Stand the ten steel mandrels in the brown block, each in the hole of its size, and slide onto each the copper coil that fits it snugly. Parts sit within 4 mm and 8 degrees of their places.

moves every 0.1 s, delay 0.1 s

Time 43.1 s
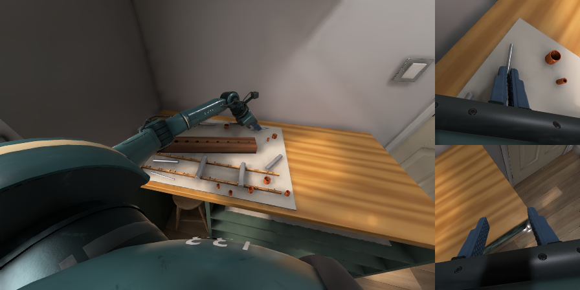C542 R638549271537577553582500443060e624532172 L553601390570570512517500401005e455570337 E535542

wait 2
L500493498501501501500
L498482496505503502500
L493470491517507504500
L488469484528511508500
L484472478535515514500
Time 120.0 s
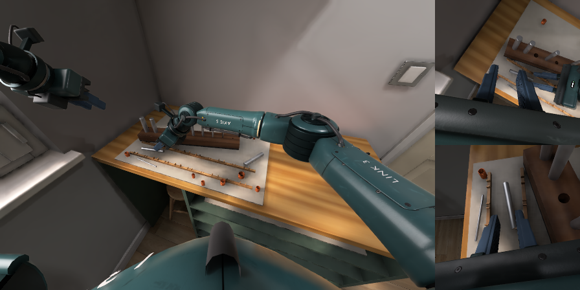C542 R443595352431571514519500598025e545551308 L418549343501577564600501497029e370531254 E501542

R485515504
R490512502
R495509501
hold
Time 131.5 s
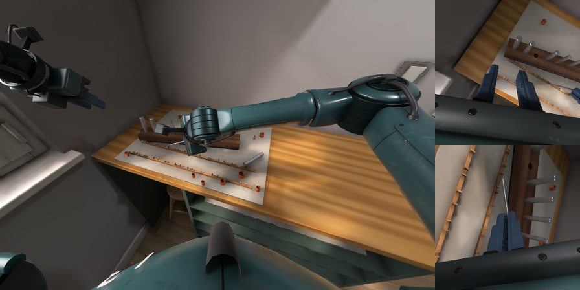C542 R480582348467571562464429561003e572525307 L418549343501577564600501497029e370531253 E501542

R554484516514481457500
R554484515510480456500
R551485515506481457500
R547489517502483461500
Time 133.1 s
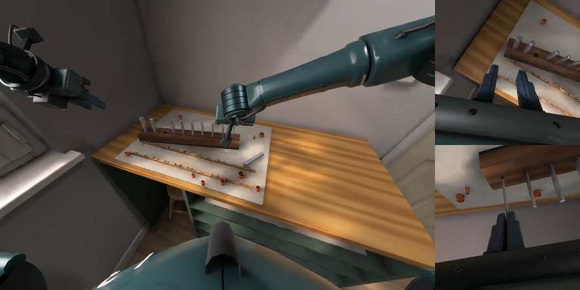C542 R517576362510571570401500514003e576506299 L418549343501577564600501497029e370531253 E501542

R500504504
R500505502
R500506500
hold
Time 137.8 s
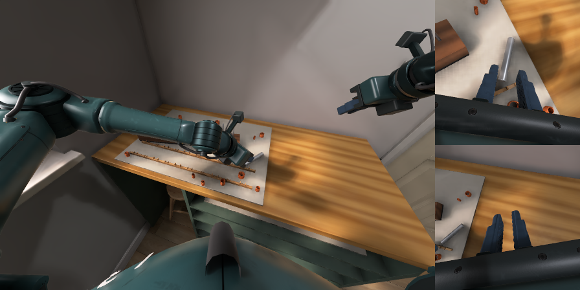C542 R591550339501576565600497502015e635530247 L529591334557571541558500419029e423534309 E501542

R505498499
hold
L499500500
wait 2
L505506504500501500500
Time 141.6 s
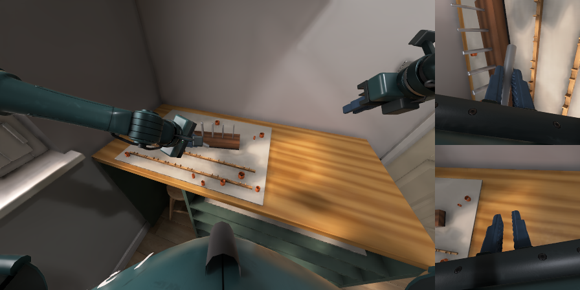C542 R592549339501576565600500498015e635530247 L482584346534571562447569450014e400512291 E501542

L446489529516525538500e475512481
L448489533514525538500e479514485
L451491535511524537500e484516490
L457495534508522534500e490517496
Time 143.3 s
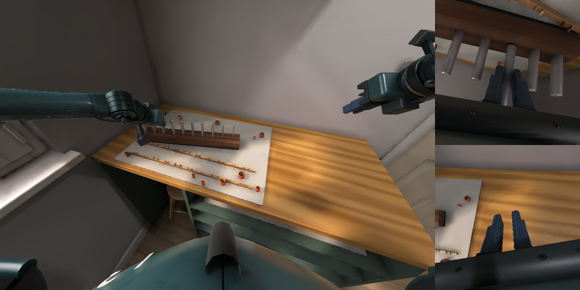C542 R592549339502576565600500498015e635530247 L447584373510571570401500514014e389522285 E501542

L501503503
L500505501
L500506500
hold
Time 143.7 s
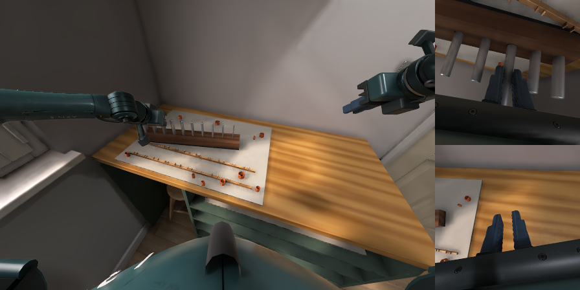C542 R592549339501576565600500498015e635530247 L447585373510571570401500514014e389523286 E501542

hold
hold
hold
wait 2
L500503500
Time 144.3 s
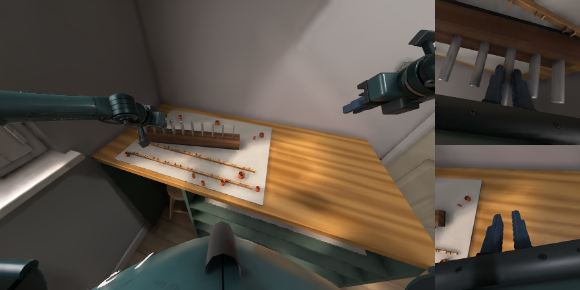C542 R592549339502576565600500498015e635530247 L447586373510571570401500514014e389523286 E501542

L500507500
L500509500
L500509500
L499507500
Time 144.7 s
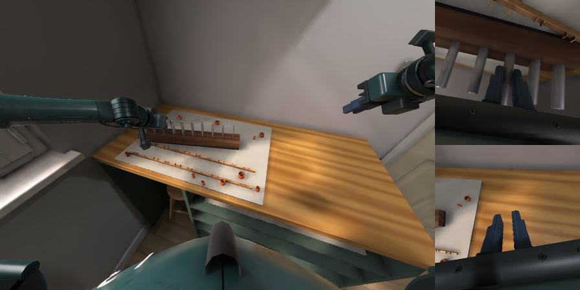C542 R592549339502576565600500498015e635530247 L447589373510571570401500514014e389524286 E501542

L499505500
L499504500e498508500
L499505500e497511500
L499504500
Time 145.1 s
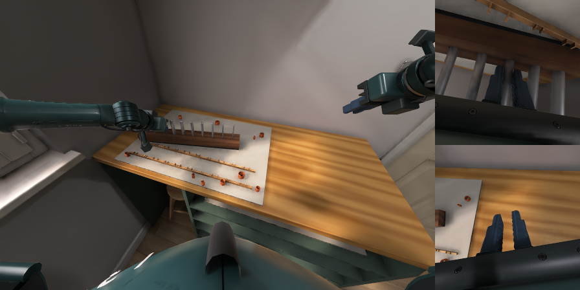C542 R592549339501576565600500498015e635530247 L447591373510571570401500514014e389527287 E501542

hold
hold
hold
L499504500500500501519
hold
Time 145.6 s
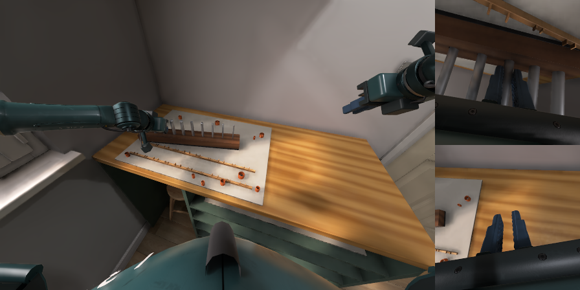C542 R592549339501576565600500498015e635530247 L447591373510570570401500514014e388528287 E501542

hold
hold
hold
hold
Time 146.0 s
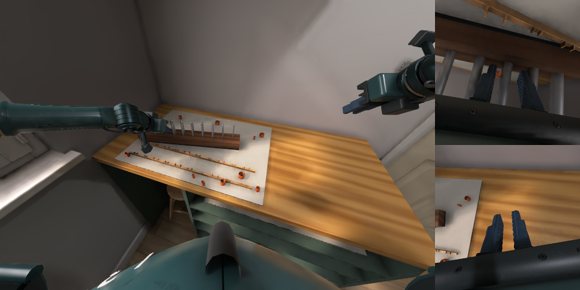C542 R592549339501576565600500498015e635530247 L447592373510570570401499514033e389528287 E501542

L500498499500500499500
L500491493500499498500
L499481487499496496500
L499469487497487488500
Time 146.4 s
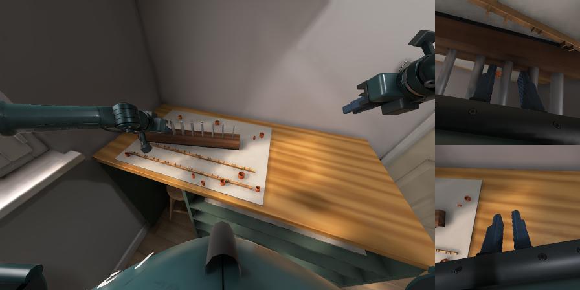C542 R592549339501576565600500498015e635530247 L447590371510570570401501513033e387527284 E501542

L499462492496478479500
L501463502495470471500
L503468512494465467500e507494506
L504474519493462465500e512494512
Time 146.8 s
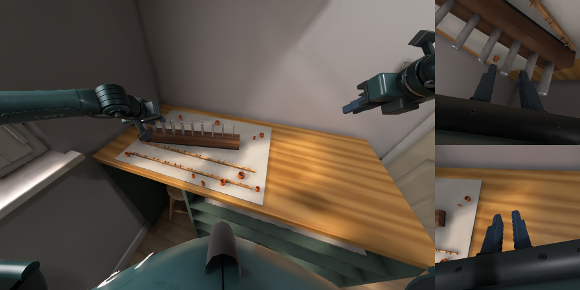C542 R592549339502576565600500498015e635531247 L447575370509572569408532479033e386524283 E501542

L505479522494461465500e514495514
L504486523494461465500e514500515
L504490524494461465500e515501516
L504495524495461466500
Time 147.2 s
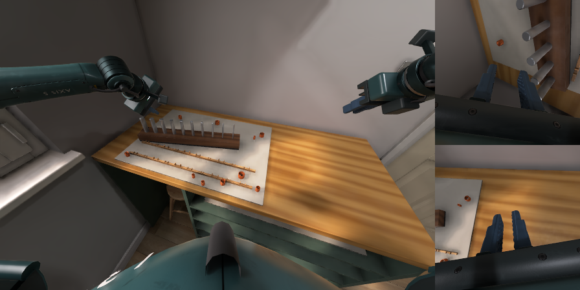C542 R592549339502576565600500498015e635530247 L449567379508574567459563434033e392523289 E501542

L505501524495460466500
L504508524495459466500
L504514524495459466500
L504520523496460467500
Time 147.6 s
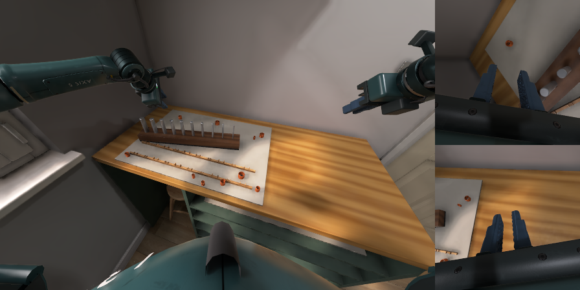C542 R592549339502576565600500498015e635530247 L450568388507576565523562425033e397526294 E501542

L505525523496460468500
L504529524496461469500e521517516
L504532524496462470500e523518516
L503532523497467474500e522518513
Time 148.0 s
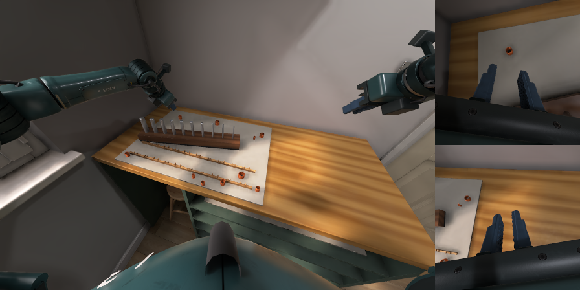C542 R592549339502576565600500498015e635530247 L453579399506578563587527459033e408535303 E501542

L503530521498473479500
L502524517499483487500
L502517512499491493500
L501509506
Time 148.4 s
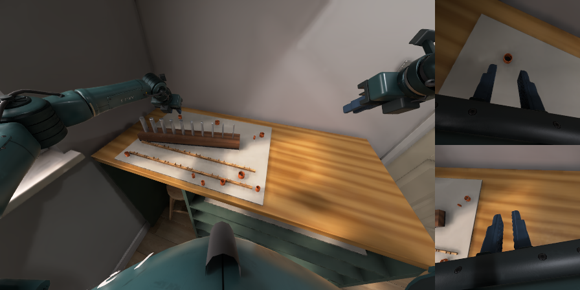C542 R592549339502576565600500498015e635530247 L454590407505579562599501490033e416541307 E501542

hold
L499500500
hold
hold
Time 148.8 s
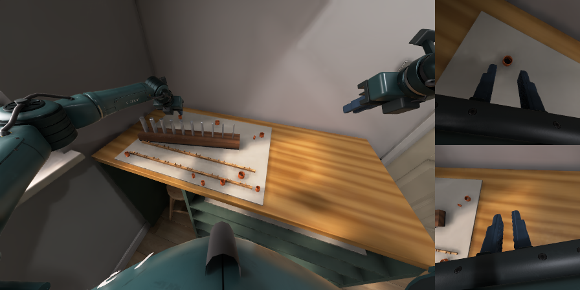C542 R592549339501576565600500498015e635530247 L454591408505579561600500491033e417541307 E501542

L500500500
L501503503
L502508508
L502513512
L502515515
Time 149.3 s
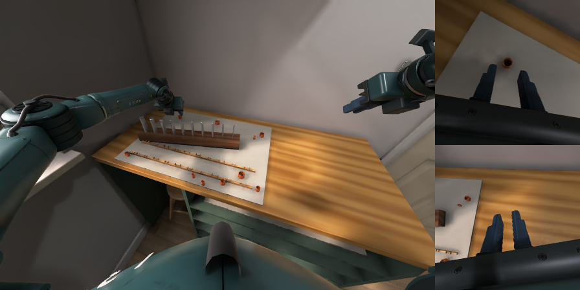C542 R592549339502576565600500498015e635530247 L455594411505579561600500491033e421543309 E501542

L502515514
L502515512
L501512508
L500508505
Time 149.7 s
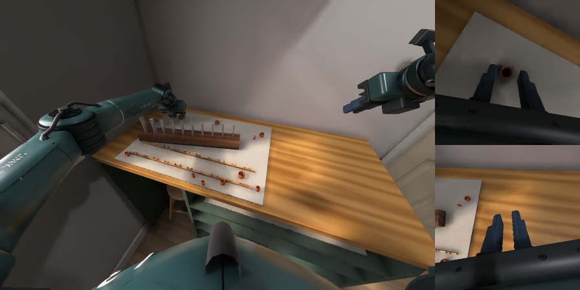C542 R592549339502576565600500498015e635530247 L455600416506579561600500491033e429548311 E501542

L500504503
L500502501
L500500500500499500500
hold
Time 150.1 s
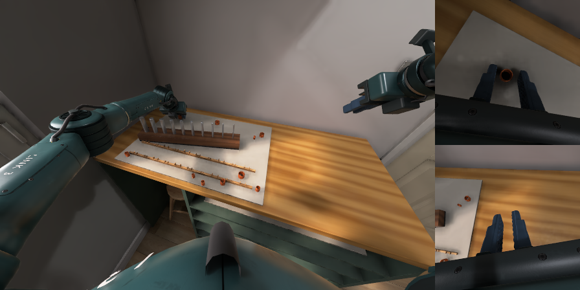C542 R592549339501576565600500498015e635530247 L455601416505579561600500491033e431549311 E501542

hold
hold
L500500500500500500467
hold
hold
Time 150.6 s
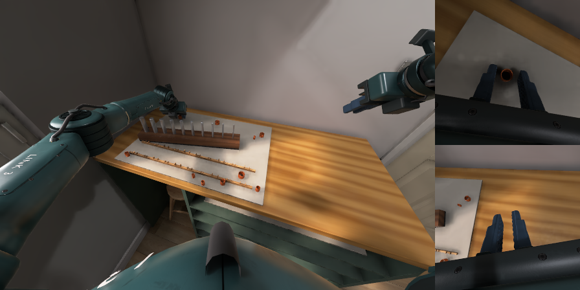C542 R592549339501576565600500498015e635530247 L455601416505579561600500492027e431549311 E501542

hold
hold
hold
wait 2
L500488500
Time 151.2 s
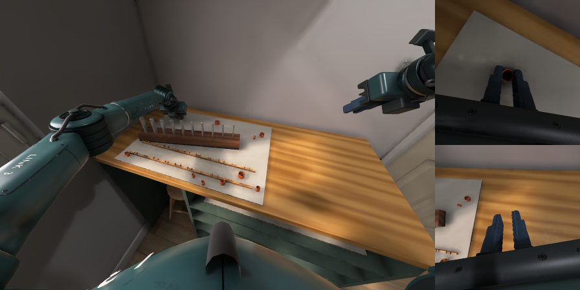C542 R592549339501576565600500498015e635530247 L455601416505579561600500492017e431549311 E501542

L502473498
L505456490500501500500
L509447479500502500500
L510451466500502500500
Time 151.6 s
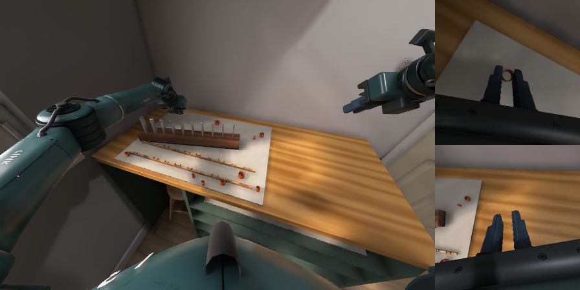C542 R592549339501576565600500498015e635530247 L456591415505579562600500492017e427543310 E501542

L510461454500502500500
L505476444499502500500
L500486436499502499500
L496493435499502499500
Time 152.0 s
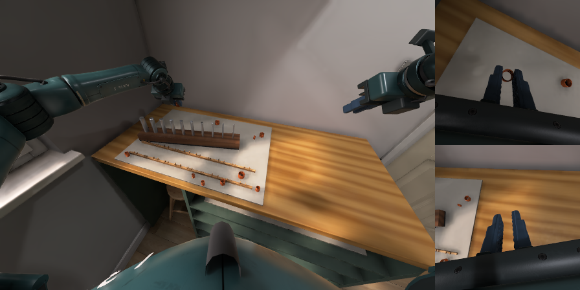C542 R592549339501576565600500498015e635530247 L459575397506578562599501489017e409532303 E501542

L495494436
L496496446499501500500e470494474
L496498458
L497503474499501500500
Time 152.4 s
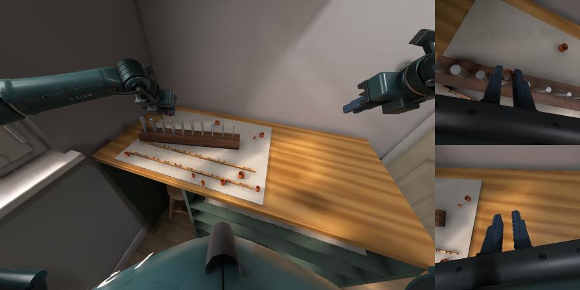C542 R592549339501576565600500498015e635530247 L458572371508578562599500487017e393530291 E501542

L499506489
hold
L501503500
hold
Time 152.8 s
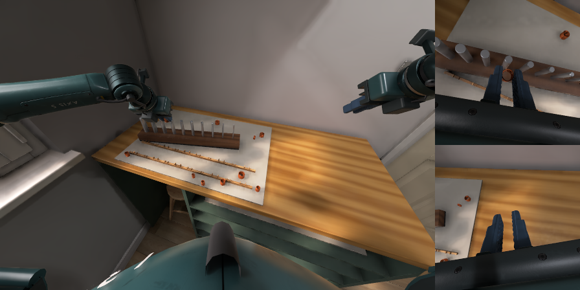C542 R592549339501576565600500498015e635530247 L457573365509579561599500486017e389530288 E501542

hold
L501500507
L501500514
L502500517
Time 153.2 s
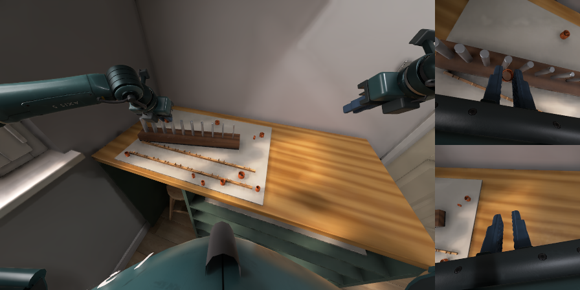C542 R592549339502576565600500498015e635530247 L457574366509579561599500486017e391530290 E501542

L502501515
L501501511
L500503508
L500504504
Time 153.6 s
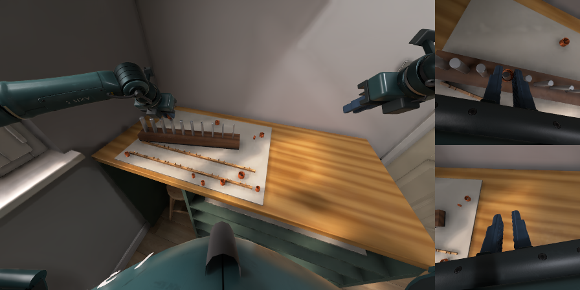C542 R592549339502576565600500498015e635530247 L458574372509579561599500486017e393531292 E501542

L500505501
L500505500
L500506500
L500509500
